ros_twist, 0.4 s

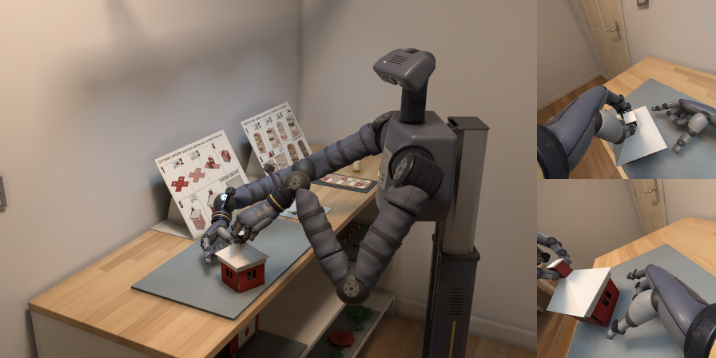R 594 94 56, -50 70 -51, 81 59 0, 69, tips 17 -14 122, 21 105 125, 6 35 73, -10 40 66, -22 39 59. L 535 168 160, 34 -29 -89, -76 -64 -8, 15, tips 16 -30 124, 24 -60 125, 6 -60 125, -10 -43 56, -22 -42 51. Camera 403 1693 903, 3 -94 -35, -100 -4 0

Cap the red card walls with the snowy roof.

right_twist: {linear: {x: 0.008, y: -0.009, z: 0.023}, angular: {x: -0.11, y: -0.09, z: 0.00}}
right_gripper: {position: 0.069}
right_thumb: {thumb_x: 0.000, thumb_y: 0.000, thumb_z: 0.000}
right_index: {index_x: 0.000, index_y: 0.000, index_z: 0.000}
right_middle: {middle_x: 0.000, middle_y: 0.000, middle_z: 0.000}
right_ring: {ring_x: 0.000, ring_y: 0.000, ring_z: 0.000}
right_little: {little_x: 0.000, little_y: 0.000, little_z: 0.000}
left_twist: {linear: {x: 0.000, y: 0.000, z: 0.000}, angular: {x: 0.00, y: 0.00, z: 0.00}}
left_gripper: {position: 0.000}
left_thumb: {thumb_x: -0.004, thumb_y: 0.032, thumb_z: 0.012}
left_index: {index_x: 0.003, index_y: -0.017, index_z: 0.007}
left_middle: {middle_x: 0.001, middle_y: -0.012, middle_z: 0.006}
left_ring: {ring_x: 0.000, ring_y: 0.000, ring_z: 0.000}
left_little: {little_x: 0.000, little_y: 0.000, little_z: 0.000}
